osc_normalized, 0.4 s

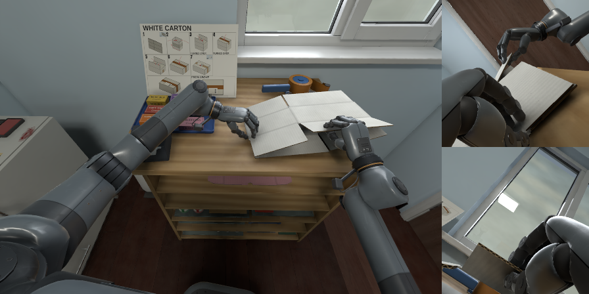R 609 -253 107, 85 26 -45, 43 13 89, 0, tips 16 39 122, 24 52 124, 6 53 125, -13 53 121. L 624 -11 27, -1 -55 -84, 1 84 -55, 13, tips 17 -32 124, 25 -62 125, 6 -61 124, -14 -62 121. Base. Camera 128 12 499, 66 11 -74, 16 -99 0

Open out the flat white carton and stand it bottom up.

[-0.080, 0.255, 0.318, 0.051, -0.018, 0.000, 0.99, 0.000, 0.000, 0.000, 0.000, 0.000, 0.000, 0.000, 0.000, 0.000, 0.000, 0.000, 0.000, -0.009, 0.034, -0.001, 0.000, 0.000, 0.000, 0.73, 0.000, 0.000, 0.000, 0.000, 0.000, 0.000, 0.000, 0.000, 0.000, 0.000, 0.000, 0.000, 0.000, 0.000, 0.000]
